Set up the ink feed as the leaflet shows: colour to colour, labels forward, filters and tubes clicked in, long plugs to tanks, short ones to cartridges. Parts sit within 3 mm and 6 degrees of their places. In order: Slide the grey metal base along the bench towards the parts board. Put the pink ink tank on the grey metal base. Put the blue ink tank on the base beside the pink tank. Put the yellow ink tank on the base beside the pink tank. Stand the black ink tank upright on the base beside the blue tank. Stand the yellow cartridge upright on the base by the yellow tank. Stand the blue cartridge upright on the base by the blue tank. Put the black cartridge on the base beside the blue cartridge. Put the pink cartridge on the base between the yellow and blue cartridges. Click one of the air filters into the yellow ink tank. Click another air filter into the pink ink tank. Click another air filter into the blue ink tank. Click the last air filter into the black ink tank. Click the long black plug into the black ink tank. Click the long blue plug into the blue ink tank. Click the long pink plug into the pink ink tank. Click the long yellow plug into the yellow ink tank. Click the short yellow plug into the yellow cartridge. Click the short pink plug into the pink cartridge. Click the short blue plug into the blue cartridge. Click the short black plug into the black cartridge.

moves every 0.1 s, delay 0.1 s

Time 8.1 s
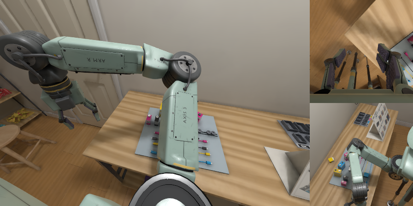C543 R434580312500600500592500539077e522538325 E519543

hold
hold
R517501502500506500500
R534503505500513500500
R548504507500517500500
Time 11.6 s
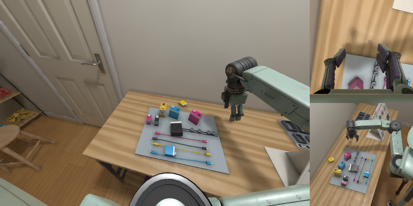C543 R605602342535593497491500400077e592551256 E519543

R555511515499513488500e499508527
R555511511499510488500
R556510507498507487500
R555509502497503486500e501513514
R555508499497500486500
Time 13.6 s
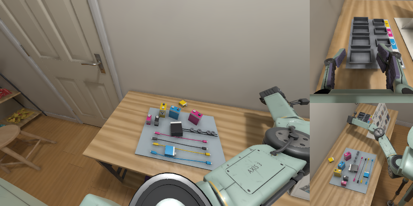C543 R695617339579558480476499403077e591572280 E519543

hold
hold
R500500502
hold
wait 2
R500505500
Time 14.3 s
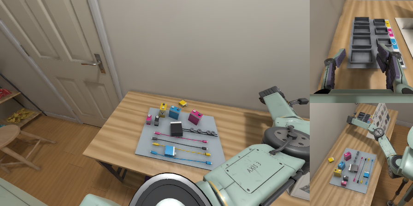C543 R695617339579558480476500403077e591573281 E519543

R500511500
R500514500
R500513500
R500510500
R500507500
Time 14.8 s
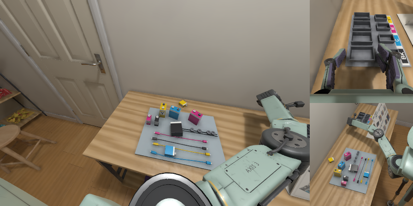C543 R695623339579558480476500403077e591576281 E519543

hold
R500501500
R500500500501500500481
hold
hold
hold
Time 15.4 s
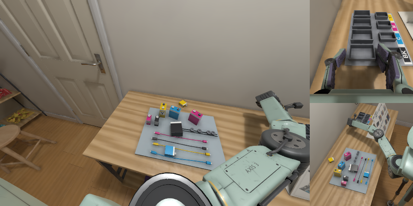C543 R695624339579558480476500403070e591576281 E519543

hold
hold
hold
hold
hold
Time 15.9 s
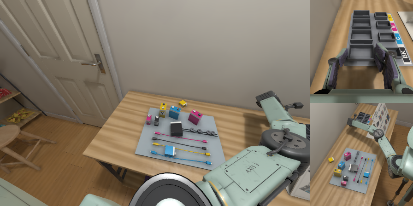C543 R695624339579558480475500403067e591576281 E519543

hold
R494500503
R487500505
R477500507500500500500
R470500509
R463500512
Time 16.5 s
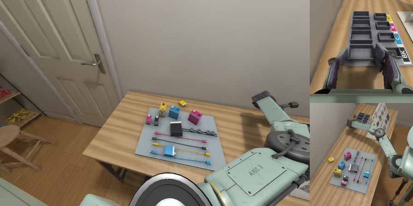C543 R688624341580557480477499403067e592573277 E519543

R458500514
R455500514
R452500514
R452500515
R451500515
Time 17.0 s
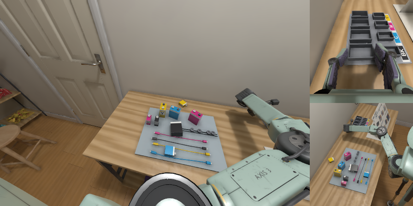C543 R668624347580556480477499403067e592568275 E519543

R451499515
R451499515
R451499515
R453499514
R453499514
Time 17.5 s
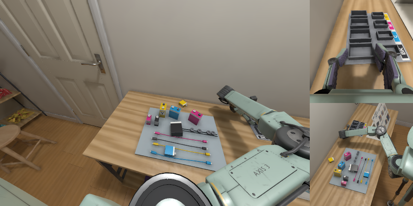C543 R645624353580557480476499403067e591566278 E519543

R451499514
R452499514
R453499514
R458499512
R462499511e490493517
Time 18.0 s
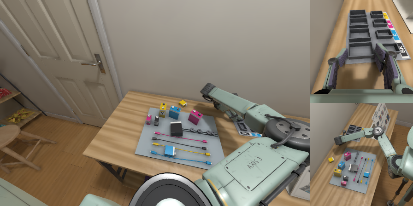C543 R623624359579558481476500403067e588566285 E519543

R470499509e488486518
R475499508
R483499505
R491499502
hold
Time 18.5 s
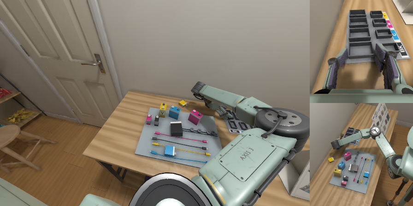C543 R614624362579558480476500403067e585562289 E519543

hold
R497499501500501500510
R497499501501501500509
hold
hold
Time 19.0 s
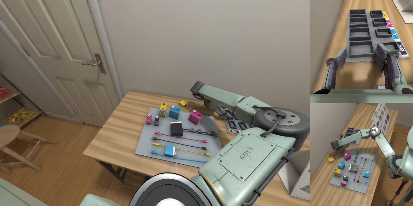C543 R613624362579558481476501403077e585562290 E519543

R501500499500500502500
R505500499501496507500
R510499499502493512500
R514499497503494516500
R514499498503496518500
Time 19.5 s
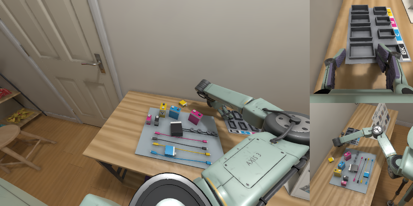C543 R617623362571570487482500402077e588561283 E519543

R514500498504498519500
R514501498504499519500
R514502497503499519500
R515502498503500519500
R516502498504500519500
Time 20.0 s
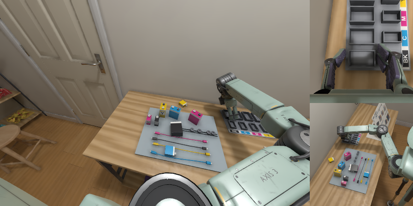C543 R624624361543590493484500401077e592564275 E519543

R515502498504500519500
R515503497503500519500
R515504497503500519500
R515505498503500519500
R513504498503500516500
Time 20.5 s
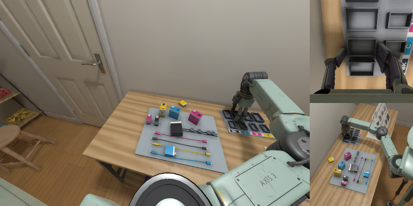C543 R632626359509600498484500401077e592571277 E519543

R508502499502500510500
hold
hold
R500500500500500499482
hold
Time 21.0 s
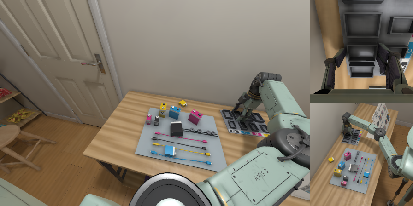C543 R634626359500600500484500401076e591573280 E519543

hold
hold
hold
R501500501
hold
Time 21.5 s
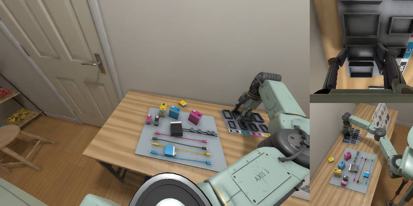C543 R634626359500600500484500401067e591572279 E519543

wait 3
R501500501500502500500
R501500502500505500500
R501500502500509500500
R500500502500514500500
R500500502500518500500
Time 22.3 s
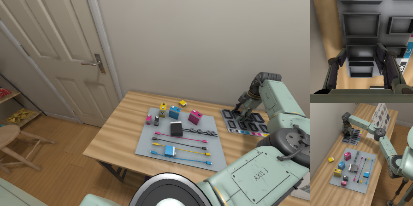C543 R634626359500600500480500402067e591572280 E519543

R500500501500521500500
R500500501500522500500
R500500501500522500500
R500499502500521501500
R500499502500519500500
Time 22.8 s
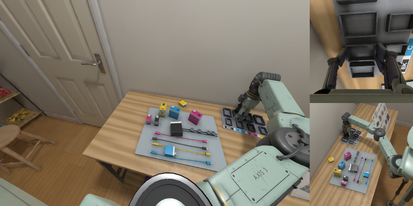C543 R634626360501600500452500412069e591572281 E519543

R500499501500515500500
R500499501500513500500
R500499500500510500500
R500499500500508501500
R499499500500506501500
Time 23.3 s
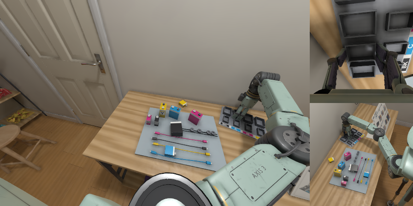C543 R635626360501600500438500422069e590572281 E519543

R499499500
hold
hold
R499499500500504501500
R498499500500507501500
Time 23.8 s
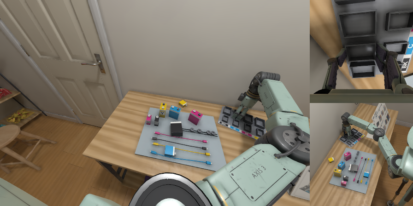C543 R635626360501600500435500424069e590572282 E519543

R498499500500509500500
R498499500500509500500
R498499500500508500500
R498499500500507501500
hold
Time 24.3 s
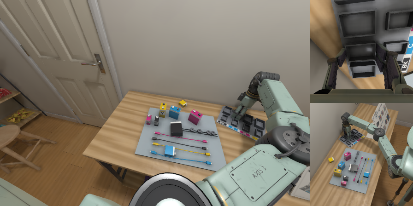C543 R634626360501600500429500429069e591572281 E519543

R499499500500504501500
hold
hold
R499499500500502500510
R499499500500502500508
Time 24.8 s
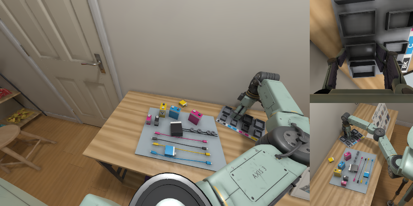C543 R634626360500600500428500431069e591572281 E519543

hold
hold
R500498500500498501500
R500494500500494500500
R500489500500492500500
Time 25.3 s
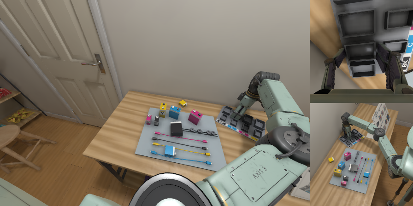C543 R634625360500600500428500430077e590571281 E519543

R500485499
R500484500
R500487500
R500492500
hold
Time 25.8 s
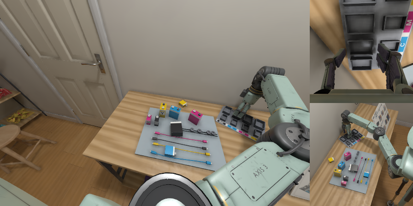C543 R634619360500600500432500426077e590568282 E519543

R500499500
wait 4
R501500499
R501500498
hold
hold
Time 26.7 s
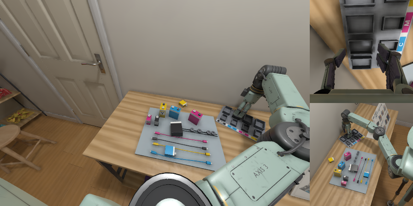C543 R634618360500600500432500427077e590568282 E519543

hold
R488494498500493500497
R475489496500485500500
R468486495500481500500
R468488495500481500500
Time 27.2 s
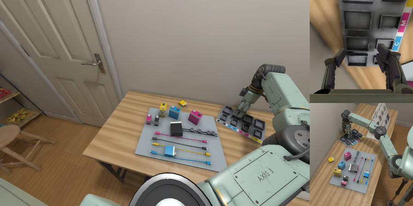C543 R627615359501600500443501418074e592566275 E519543

R468489495499481501500
R467489495499480501500
R467489495500480501500
R468490494500481501500
R468490494500481501500
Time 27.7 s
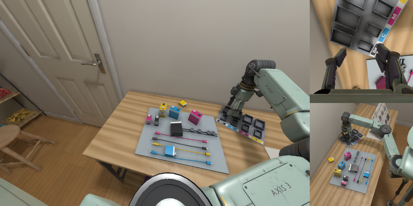C543 R611609356501600500474500403074e594563268 E519543

R467491495499480500500
R467492495500480500500
R467492495500480501500e500494494
R468493495500481501500e498487494
R468493495499481501500
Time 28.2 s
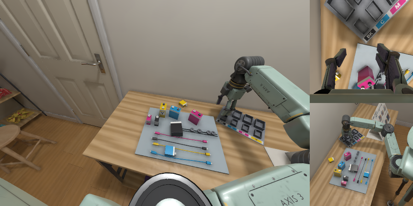C543 R594605353501600500510500400074e594559264 E519543

R468494495499481501500
R468494495500481501500
R467495495500480500500
R468495494500481500500
R468497495499481501500
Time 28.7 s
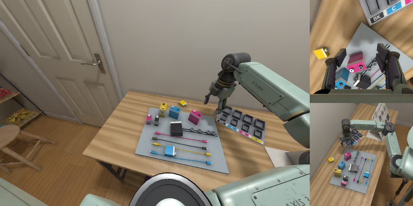C543 R577602351501600500544500410074e593557263 E519543

R468499495499481501500
R471503496500483501500
R476505496500486500500
R487504498500492500500
R495502499
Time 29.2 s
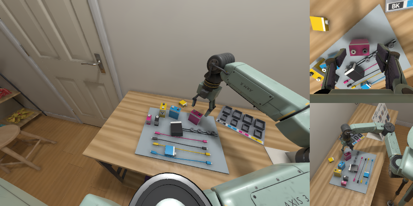C543 R562602348501600500568499427074e593558265 E519543

hold
hold
R499506500
R498513500500499501500
R499520500
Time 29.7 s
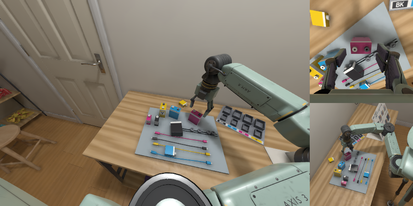C543 R562604348500600500569500427074e593559265 E519543

R500522500500500500500
R500520500
R500515500
R500509500
R500504500
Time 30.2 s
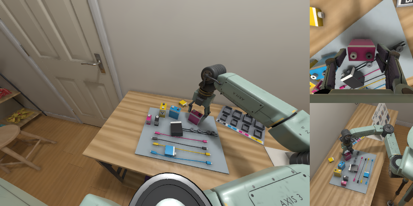C543 R561614348500600500569500428074e594563265 E519543

R500501500
hold
R500500500500500500477
hold
hold
hold
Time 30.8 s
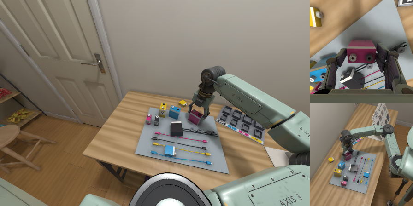C543 R561614348500600500569500428065e594564265 E519543

hold
hold
hold
hold
hold
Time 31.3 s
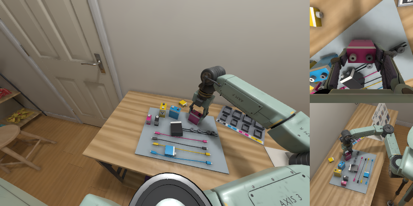C543 R561614348500600500569500428059e594564265 E519543

hold
R502486500500499500500
R506473500500496500500
R515471500500492500500
R523480500500487500500e499490494
R531488501500483500500e499488491
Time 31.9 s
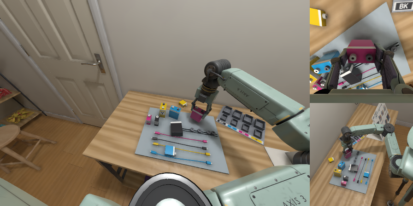C543 R566605348500600500575500434059e594559263 E519543

R533493501500481500500e500494492
R535496501500481500500
R534497501500481499500
R535497501500480499500
R535498501500480499500
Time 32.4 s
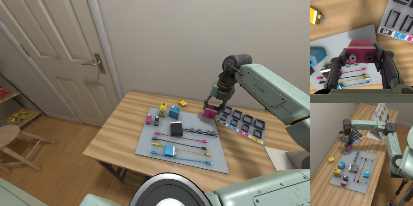C543 R583602349500600500593500463059e594559261 E519543

R535499501500481500500e499495497
R535499501500480500500e498491497
R534498500501480499500e499496500
R535499501501480499500e500502502
R535501501500481499500
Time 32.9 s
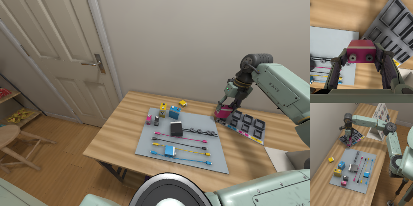C543 R601602349500600500600500498059e594558261 E519543

R535501501500480500500
R534501501500480500500
R535502501500480499500
R535503501500480499500
R534503501501480499500
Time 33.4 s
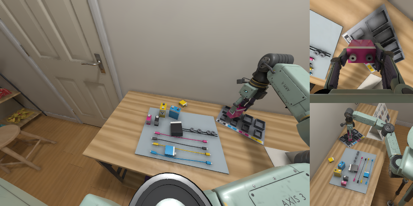C543 R620603349499600499594501533059e593560266 E519543

R535503501501480499500
R535504501500480499500
R535505501500480499500
R533506501500481499500
R529509501500483499500
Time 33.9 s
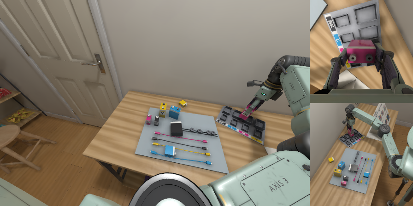C543 R638605350499600500576501565059e591562276 E519543

R522512502500487499500
R512509502500493499500
R504503501
hold
hold
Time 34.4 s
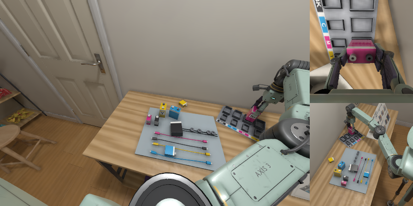C543 R646609350500600500565500576059e589564282 E519543

R501501500
R501504501
R500508501
R500510500
R500510500501500500500
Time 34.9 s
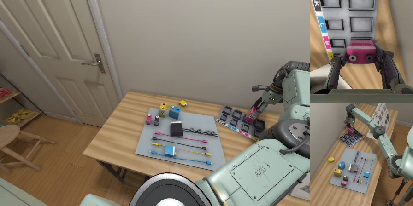C543 R646611350500600500565500576059e589566282 E519543

R500510500
R500508500
R500505500
R500502500
hold
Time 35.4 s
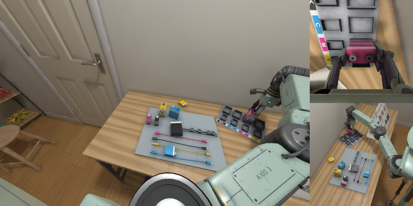C543 R646615350500600500565500576059e590567280 E519543

hold
R500502500500500500510
R500502500500500500509
hold
hold
R500496500
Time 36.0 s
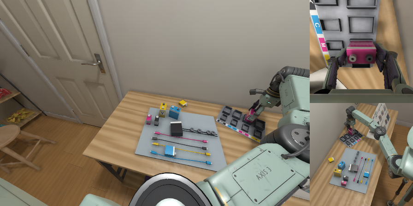C543 R646616350500600500565500576069e590568280 E519543

R500489500
R500482500
R500476500
R500478500
R500482500
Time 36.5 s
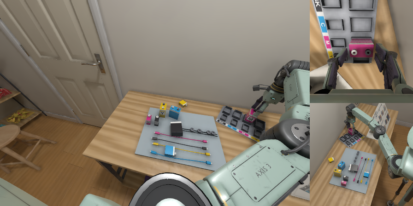C543 R646607350500600500565500576069e589563283 E519543

R500490500
R500495501
hold
hold
hold
R486495501499499500482
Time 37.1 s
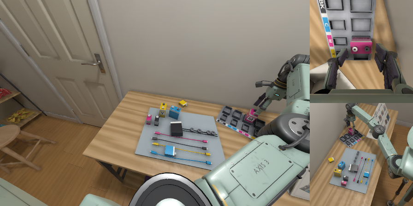C543 R646604350500600500565500576069e588562284 E519543

R471489502499498499500
R458488502499498498500
R450492502499498499500
R443495503498497499500
R443495503498497499500
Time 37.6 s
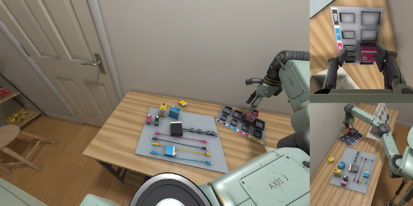C543 R627600352503600499563499578068e592558270 E519543

R444496503498497500500
R443496504498497500500
R444497504498497499500
R444498504498497499500
R444499503498497499500
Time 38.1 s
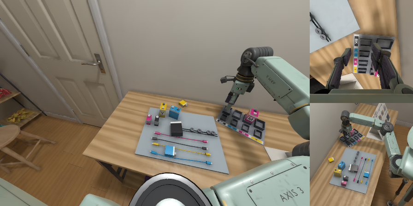C543 R598598353507600496558499581051e592555268 E519543

R443499504498497499500
R444500504499497499500
R443501504499497499500e494498518
R444502503498497499500
R443503504498497499500
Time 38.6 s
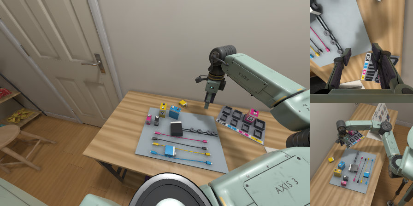C543 R569598355511599494554499584051e589553275 E519543

R444504504498497498500
R446504504499497498500
R450505503499497499500
R457506502499498499500
R466506502499498499500
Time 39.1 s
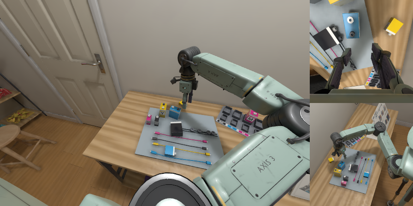C543 R541600357515599492549500587051e581550288 E519543

R474504502
R485502501
hold
hold
hold
